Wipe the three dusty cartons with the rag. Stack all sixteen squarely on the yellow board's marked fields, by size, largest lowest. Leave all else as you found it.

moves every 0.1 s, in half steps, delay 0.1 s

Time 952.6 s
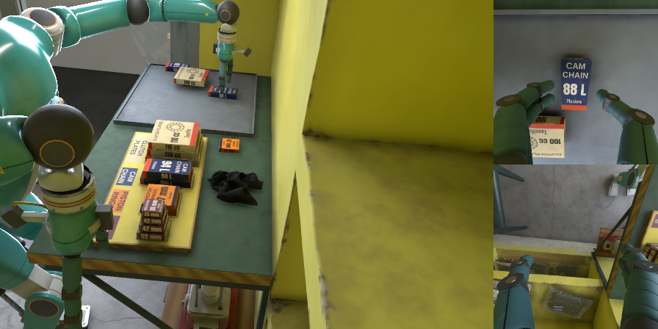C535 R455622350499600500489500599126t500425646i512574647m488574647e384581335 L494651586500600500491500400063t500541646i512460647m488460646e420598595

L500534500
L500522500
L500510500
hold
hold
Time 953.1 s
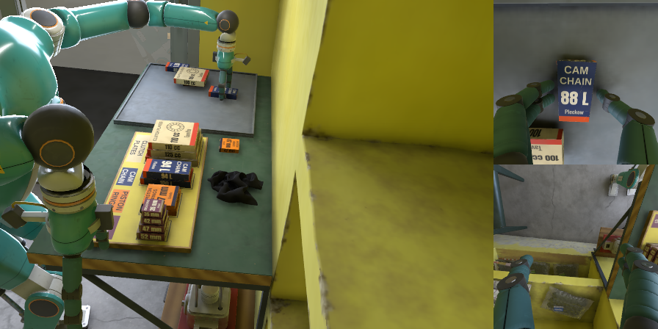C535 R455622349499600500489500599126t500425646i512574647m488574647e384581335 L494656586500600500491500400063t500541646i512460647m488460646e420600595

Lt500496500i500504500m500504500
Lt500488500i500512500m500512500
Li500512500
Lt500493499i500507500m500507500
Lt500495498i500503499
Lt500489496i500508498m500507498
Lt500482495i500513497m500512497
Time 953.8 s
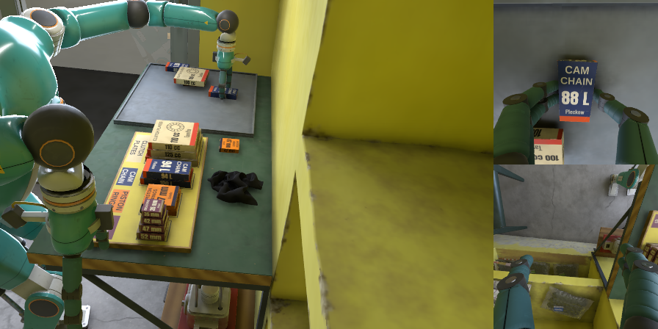C535 R455622350499600500489500599126t500425646i512574647m488574647e384581335 L494656586500600500491500400047t500532645i512468647m488468647e420600595

hold
Lt500482496i500515497m500514497
hold
hold
L500498500t500483495
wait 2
L500496500
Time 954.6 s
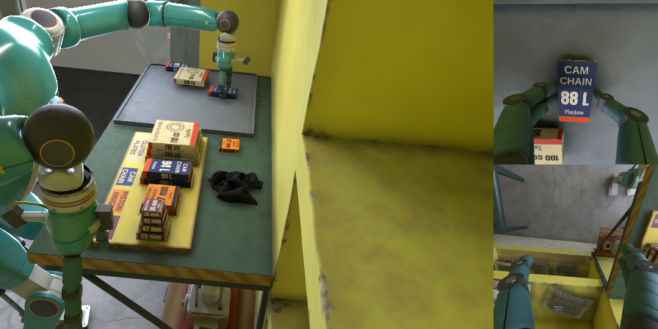C535 R455622350499600500489500599126t500425646i512574647m488574647e384581335 L494656586500600500491500400045t500530645i512469647m488469646e420600595

L500486500
L498474493
L495464473
L489460451
L482462426e503480497
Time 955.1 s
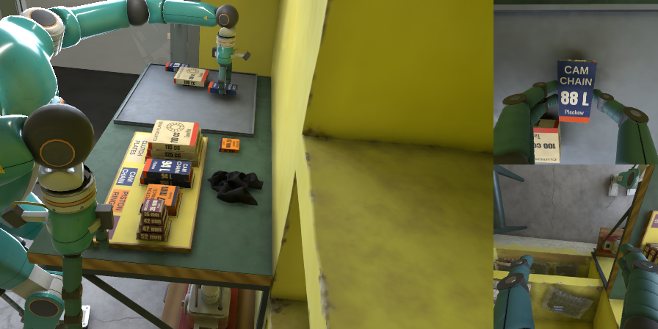C535 R455622350499600500489500599126t500425646i512574647m488574647e384581335 L493650582500600500491500400045t500530645i512469647m488469646e420598595

L479468406500498500500e505480494
L477470399
L477474399499498501500
L478472397499498501500
L476474397
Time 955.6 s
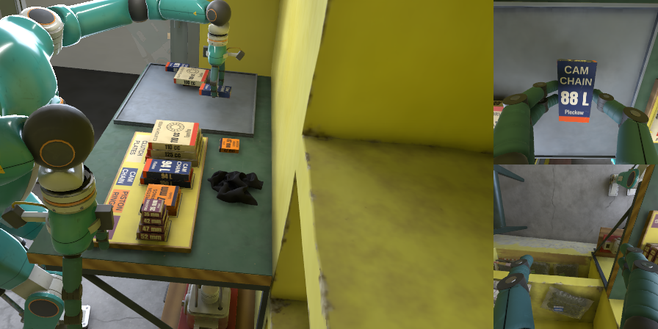C535 R455622350499600500489500599126t500425646i512574647m488574647e384581335 L487642556500600500492500400045t500530645i512469647m488469646e422594593

L477474399500498500500
L477474399500496500500
L478474397
L477474399499498501500
L477478399e539486449
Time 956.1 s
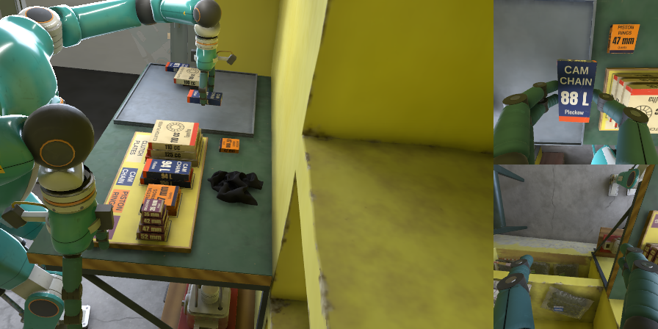C535 R455622350499600500489500599126t500425646i512574647m488574647e384581335 L481634526500600500495500400045t500530645i512469647m488469646e434593581

L477482399500498500500e535472448
L477488396e535472442
L477494396499498501500e536484435
L477500396499498501500
L477502396499498499500
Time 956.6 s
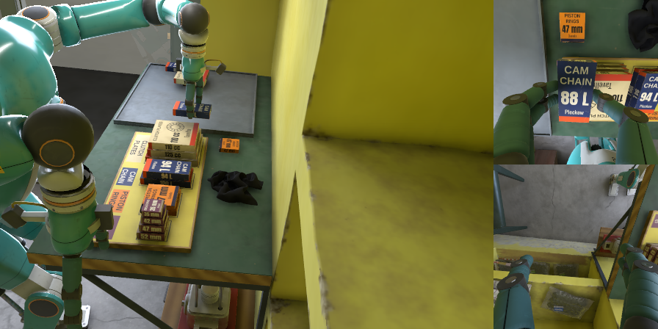C535 R455622349500600500489500599126t500425646i512574647m488574647e384581335 L475632501500600500497500400045t500530645i512469647m488469646e443588568

L477504396499498499500
L477502396500498500500
L477506396500498500500
L477510399
L480520416500498500500
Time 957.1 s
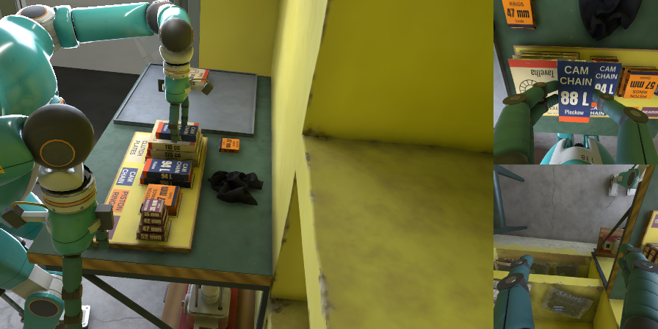C535 R455622349499600500489500599126t500425646i512574647m488574647e384581335 L469634469500600500498500400045t500530645i512469647m488469646e451588541

L485528434
L490530455499498499500
L493522472
L495512487
hold
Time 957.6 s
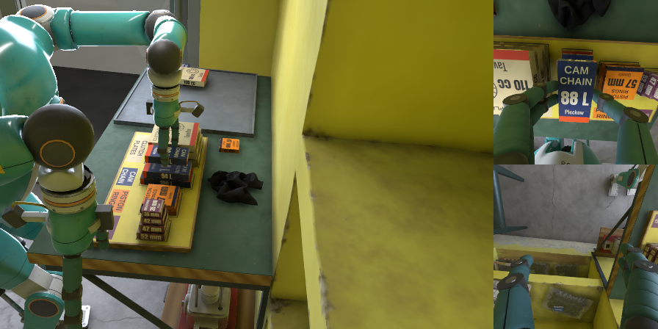C535 R455622350499600500489500599126t500425646i512574647m488574647e384581335 L466640458500600500500500400045t500530645i512469647m488469646e452590531

hold
hold
hold
L500514500
L500528503
L499526501
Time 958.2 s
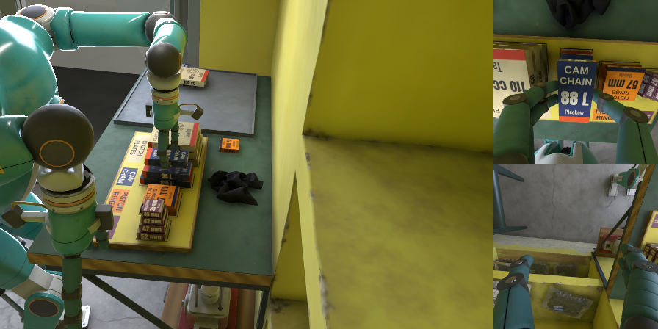C535 R455622349499600500489500599126t500425646i512574647m488574647e384581335 L466643458500600500500500400045t500530645i512469647m488469646e453592531

L500514500
L500506500
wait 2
L500502500t500491498i500508498m500507498
L500500500t500499500i500501500m500501500
Lt500501500i500498500m500498500
Lt500502500i500497500m500497500
Lt500503500i500496500m500496500
Lt500508500i500493500m500493500
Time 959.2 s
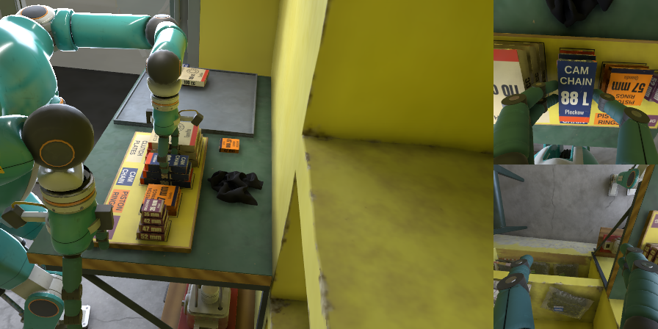C535 R455622349499600500489500599126t500425646i512574647m488574647e384581335 L466645458500600500500500400049t500533646i512467647m488467646e453593531

Li500495500m500495500
Lt500505500
hold
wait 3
L500496500
L500492500
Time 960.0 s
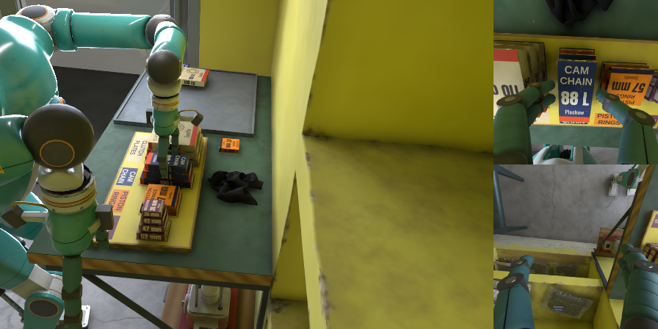C535 R455622350499600500489500599126t500425646i512574647m488574647e384581335 L466645458500600500500500400062t500540646i512461647m488461646e453593531

L500484500
L500476500
L500478500
L500488500
hold
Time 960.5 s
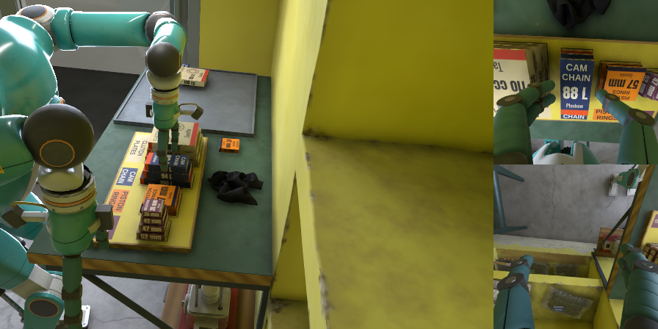C535 R455622349499600500489500599126t500425646i512574647m488574647e384581335 L466640458500600500500500400062t500540646i512461647m488461646e452591531

hold
hold
L499482510500498500500t500508500i500492500m500492500
L498466526500494500500t500517500i500483500m500483500
L496468557500486500500t500518500i500482500m500482500
L491482585499478501500
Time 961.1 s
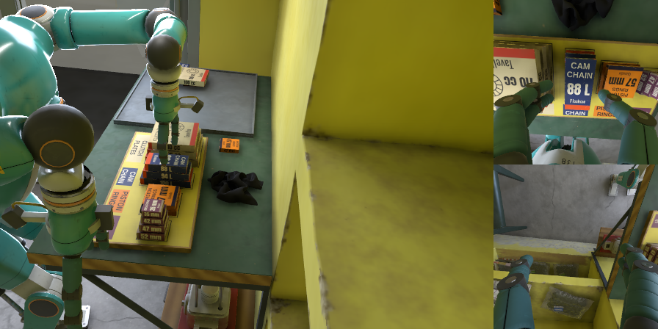C535 R455622349499600500489500599126t500425646i512574647m488574647e384581335 L466636461501600500502500400074t500546646i512455647m488455647e452589533

L489492602499474501500
L489494605501474501500
L489496605501474501500e469494597
L489496605501474501500e461490597
L489498605501472501500
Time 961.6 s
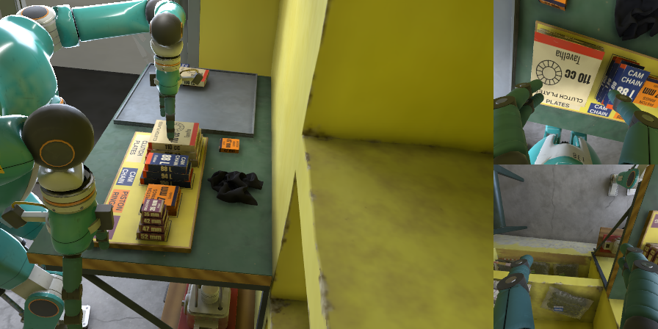C535 R455622349499600500489500599126t500425646i512574647m488574647e384581335 L463633490501600500527499404099t500559646i512443647m488443647e444587564

L489498605500472500500
L489498605500474500500
L489500605501474501500
L491502606501474501500
L491504606500474503500
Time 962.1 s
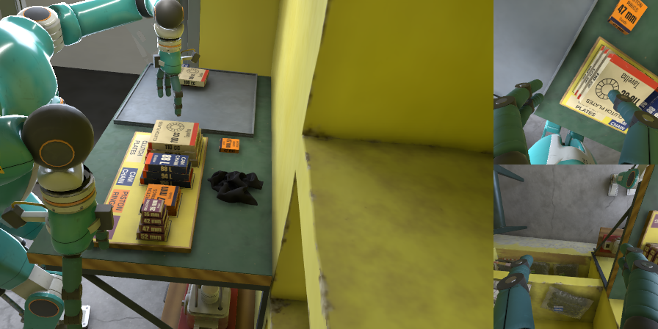C535 R455622349500600500489500599126t500425646i512574647m488574647e384581335 L460633519501600500550500414099t500559646i512443647m488443647e427587588

L489506605500474503500
L489506605500472500500
L490508604501472499500e412482549
L490508604500474500500
L491508606501474501500
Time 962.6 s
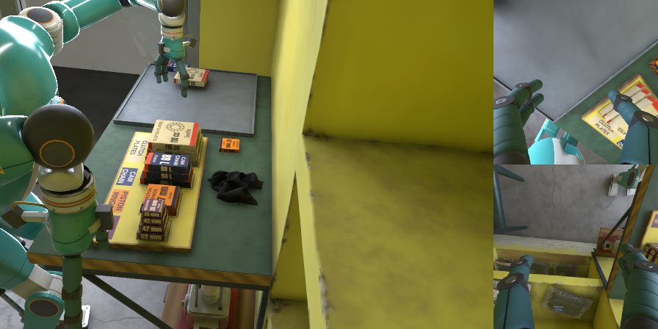C535 R455622350500600500489500599126t500425646i512574647m488574647e384581335 L457634545500600500569499427099t500559646i512443647m488443647e408585601

L491508606501474501500
L489508605500474500500
L489510605501474499500
L491510606501472499500
L490508604501472501500
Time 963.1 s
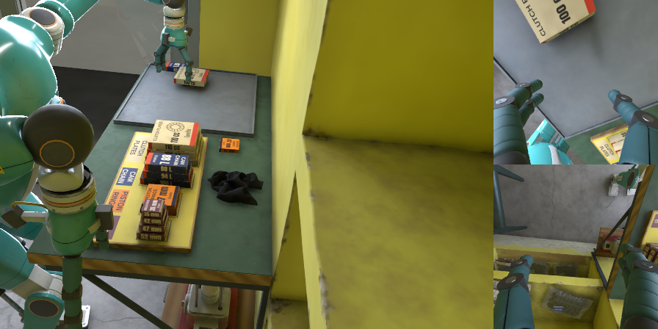C535 R455622350500600500489500599126t500425646i512574647m488574647e384581335 L454637576500600500586500449099t500559646i512443647m488443647e384579608

L489508605501474501500
L489510605501474499500
L491512606501474499500
L489512605500474500500
L489512605500472500500
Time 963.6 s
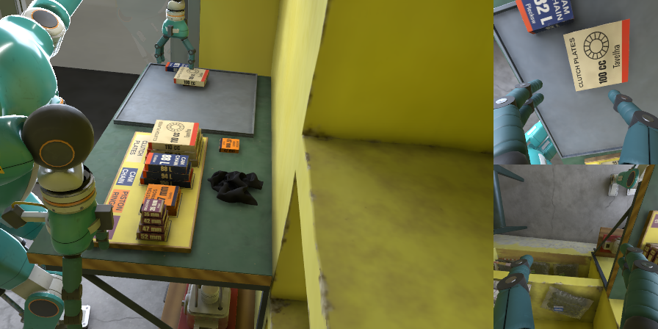C535 R455622349500600500489500599126t500425646i512574647m488574647e384581335 L451640605500600500596500471099t500559646i512443647m488443647e376577608

L490514604503474500500
L493518589503478500500
L494522571501482501500
L494522550500488500500
L495518531501492499500
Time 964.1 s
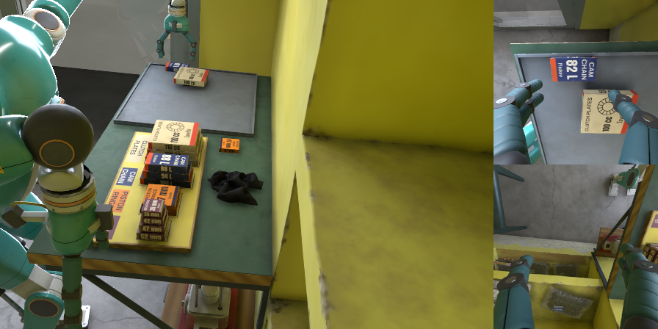C535 R455622350499600500489500599126t500425646i512574647m488574647e384581335 L448644629500600499600500492099t500559646i512443647m488443647e377579608

L498510514
hold
hold
hold
hold
L501512501500498500500
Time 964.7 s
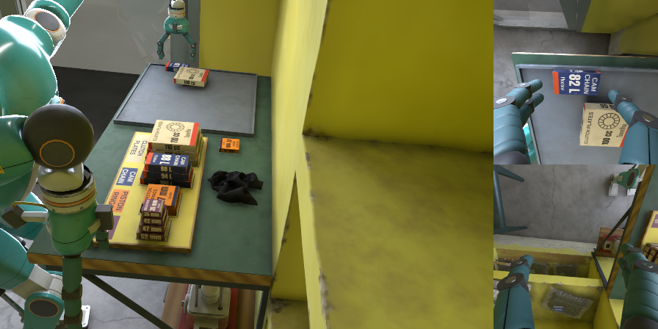C535 R455622349499600500489500599126t500425646i512574647m488574647e384581335 L448646631500600500600500494099t500559646i512443647m488443647e377579609

L503524503
L503536503
L502538504
L500532503
L500520500
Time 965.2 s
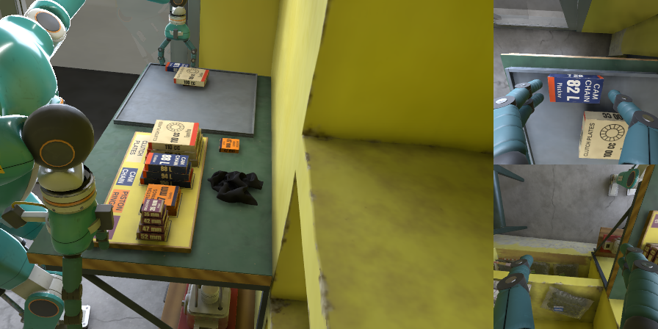C535 R455622350499600500489500599126t500425646i512574647m488574647e384581335 L448654632500600500600500495099t500559646i512443647m488443647e379581609

L501510499
hold
hold
hold
Lt500490500i500508500m500509500
Lt500487500i500511500m500512500
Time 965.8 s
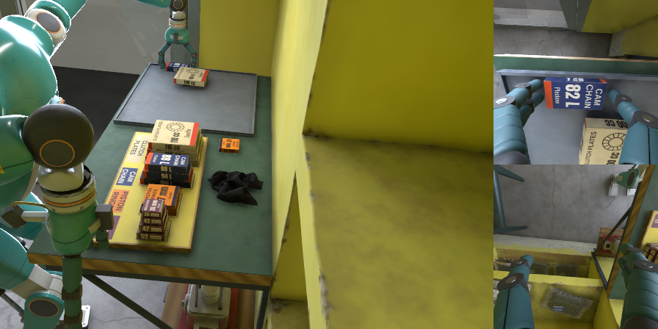C535 R455622350499600500489500599126t500425646i512574647m488574647e384581335 L448656632500600500600500495097t500557646i512444647m488444647e379581609

Lt500488500i500511500m500512500
Li500504500m500501500
Lt500503500m500503500
Lt500495500i500507500m500508500
Lt500487500i500513500m500514500
Lt500484500m500513500
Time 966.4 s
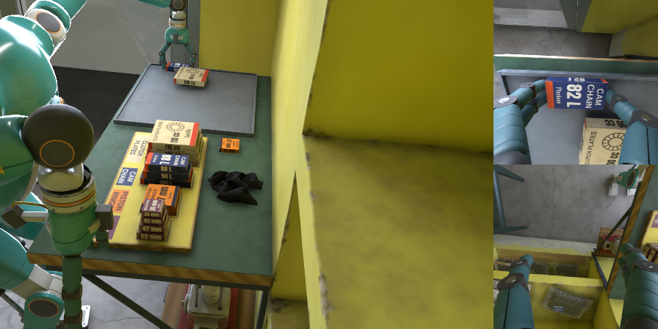C535 R455622350499600500489500599126t500425646i512574647m488574647e384581335 L448656632500600500600500495081t500551646i512452647m488453647e379581609

Lt500480499i500515499m500516499
Li500515499m500516499
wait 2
L500498500
hold
L500492500
L500480500
L498460496
L501442487
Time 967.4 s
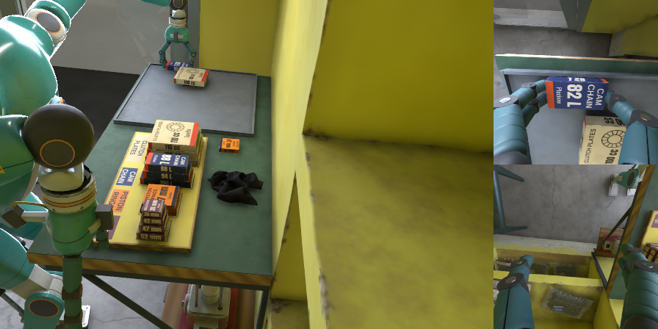C535 R455622350499600500489500599126t500425646i512574647m488574647e384581335 L448653632500600500600500495081t500550646i512453647m488453647e378580609

L505438466
L507448435
L509462409499498501500
L510476396
L511486392
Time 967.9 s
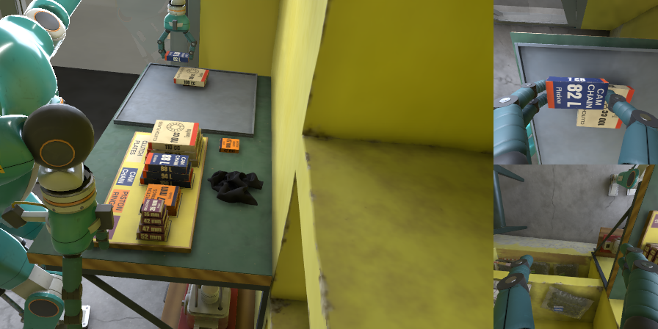C535 R455622350499600500489500599126t500425646i512574647m488574647e384581335 L450640616500600500600500496081t500550646i512453647m488453647e376577608

L509490394
L511490392
L512490394
L511490395500498500500e538510497
L509490394e545508496
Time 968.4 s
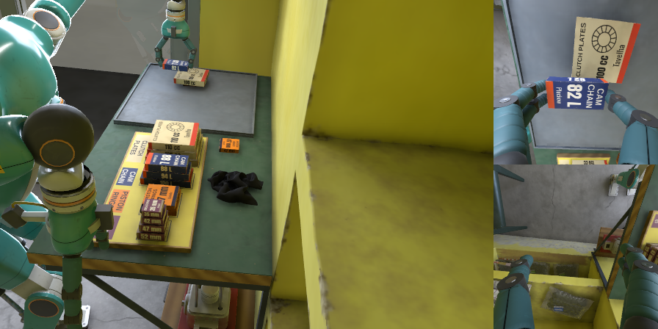C535 R455622350499600500489500599126t500425646i512574647m488574647e384581335 L453637587500600500600500496081t500550646i512453647m488453647e382579608

L511488392
L509492394
L509492394
L511492395
L511492392e583514471
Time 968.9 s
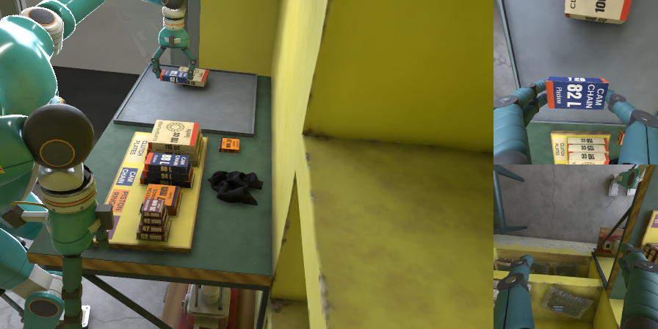C535 R455622350499600500489500599126t500425646i512574647m488574647e384581335 L456635558500600501600500497081t500550646i512453647m488453647e400583604

L511492395499498501500e581506464
L511492395
L509494394
L511490392
L509494394
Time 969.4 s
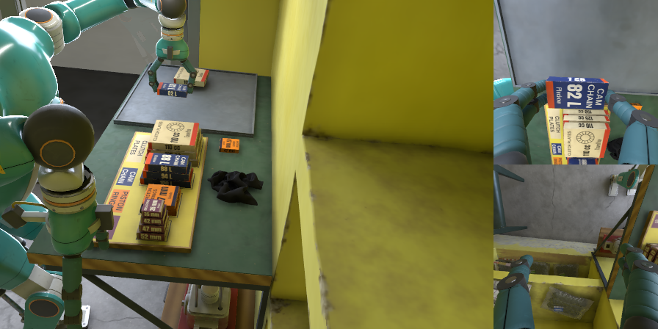C535 R455622349499600500489500599126t500425646i512574647m488574647e384581335 L459633530500600501600500498081t500550646i512453647m488453647e424585591

L509496394
L511498395499498499500
L511500395
L511502392e555494409
L511502392
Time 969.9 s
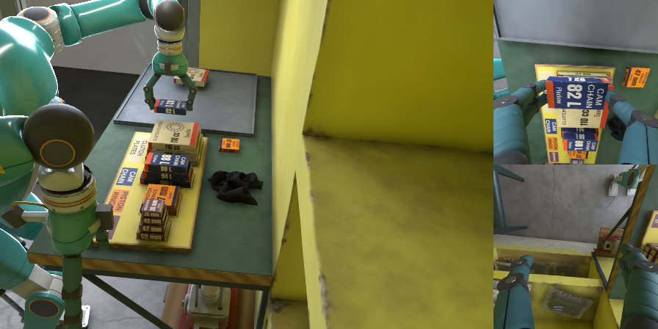C535 R455622350499600500489500599126t500425646i512574647m488574647e384581335 L462632501500600500600500499081t500550646i512453647m488453647e442586568

L511502395
L509504394
L509502394
L510506402499498499500
L509506415
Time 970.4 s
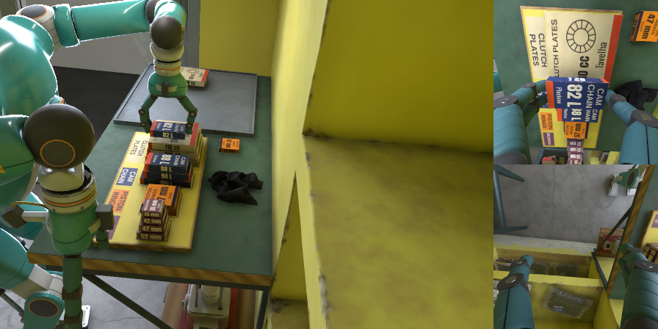C535 R455622349499600500489500599126t500425646i512574647m488574647e384580335 L465633472500600500600500499081t500550646i512453647m488453647e451585542

L507506435
L504506457
L502504474
hold
hold
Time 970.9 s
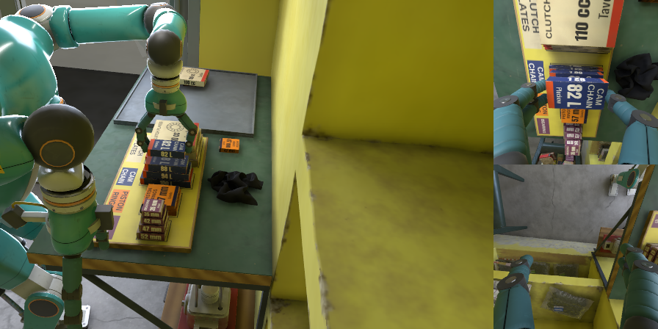C535 R455622350499600500489500599126t500425646i512574647m488574647e384580335 L466635458500600500600500500081t500550646i512453647m488453647e452586531

hold
hold
hold
L499514501
L497528503500502500500
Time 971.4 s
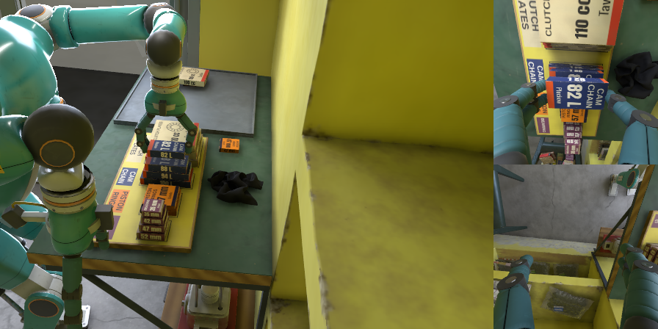C535 R455622349499600500489500599126t500425646i512574647m488574647e384580335 L466636458500600499600500500081t500550646i512453647m488453647e452586531

L499526501
L500514500
L500506500
hold
hold
Lt500490500i500508500m500508500
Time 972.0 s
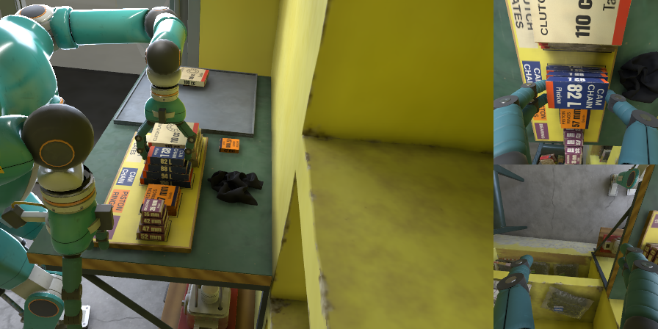C535 R455622349499600500489500599126t500425646i512574647m488574647e384580335 L466639459500600500600500499083t500552646i512452647m488452647e452588532

Lt500501500i500500501m500500501
Lt500502500i500498500m500498500
Lt500503500i500497500m500497500
Lt500503500i500496500m500496500
Lt500507500i500493500m500492500
Lt500515500i500485500m500485500
Li500483499m500483499
Lt500510500
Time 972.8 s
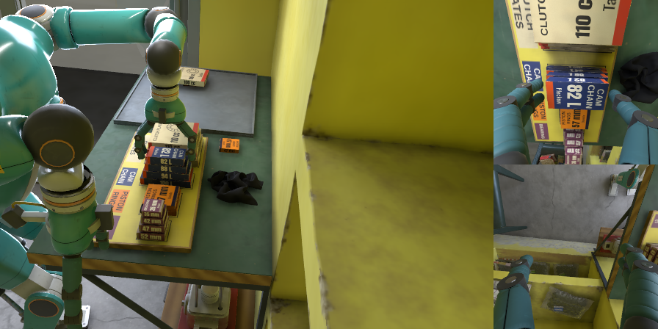C535 R455622349499600500489500599126t500425646i512574647m488574647e384580335 L466640459500600500600500499111t500566646i512437647m488437647e452588532

Lt500506499
Lm500497500
Lt500501499i500499500
Lt500501500
Lt500500501
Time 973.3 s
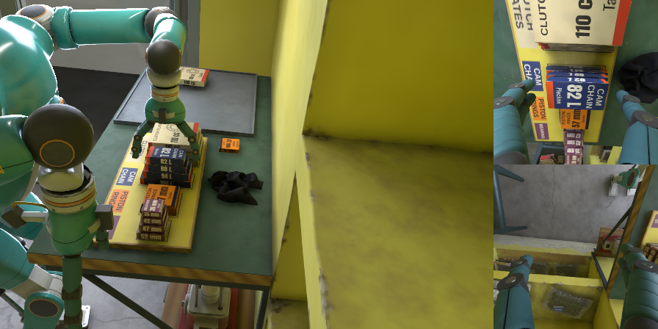C535 R455622350499600500489500599126t500425646i512574647m488574647e384580335 L466640459500600500600500499124t500571645i512431646m488430646e452588532

hold
L500498500t500499500
L500492500
L500484500
L500476514
L500472538
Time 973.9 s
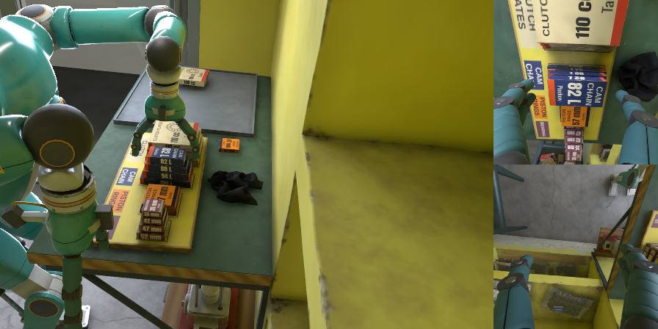C535 R455622349499600500489500599126t500425646i512574647m488574647e384580335 L466637459500600500600500499123t500570645i512431646m488430646e452587532

L498478567501502501500
L500488591
L500494605
L499496609500502500500
L499498609
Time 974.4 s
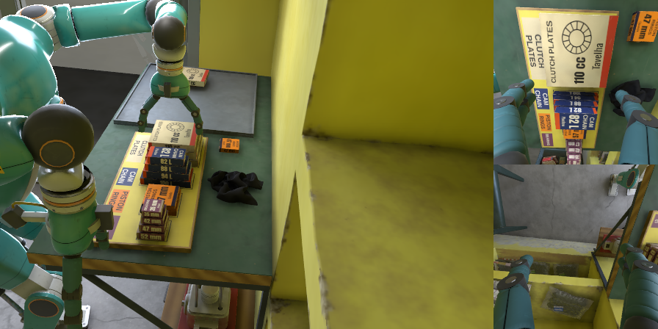C535 R455622350499600500489500599126t500425646i512574647m488574647e384580335 L465633484500600500600500498123t500570645i512431646m488430646e448586555

L499498609
L499498609501502501500
L499500609
L499504609e442496582
L500506608500502500500
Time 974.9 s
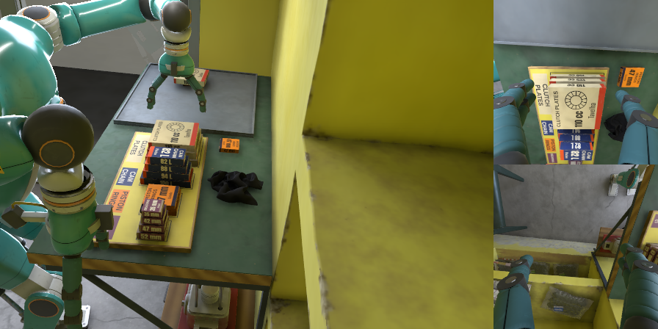C535 R455622350499600500489500599126t500425646i512574647m488574647e384581335 L465633513500600500600500496123t500570645i512431646m488430646e434586580

L500506608
L500506608
L500508608501502501500
L500508608
L499508609
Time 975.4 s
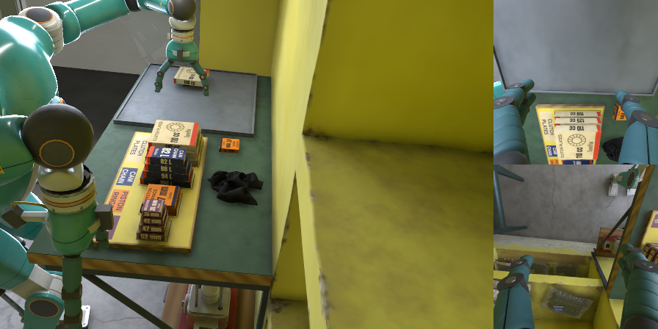C535 R455622349500600500489500599126t500425646i512574647m488574647e384581335 L465635543500600500600500495123t500570645i512431646m488430646e415587598

L500508608
L500510608500502500500e433484530
L499510609
L500510608501502499500
L500512608
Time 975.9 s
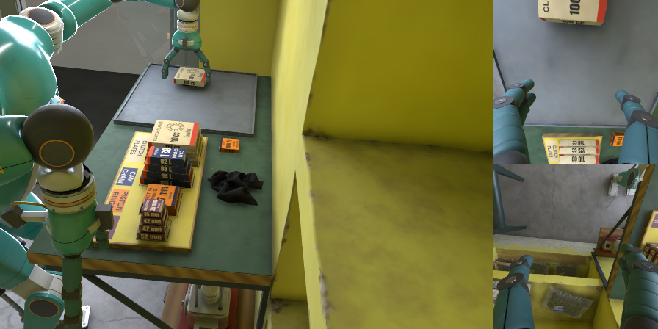C535 R455622349500600500489500599126t500425646i512574647m488574647e384581335 L464637572500600500600500493123t500570645i512431646m488430646e398584605

L499512609
L499512609
L500512599500502500500
L501514586
L499514565
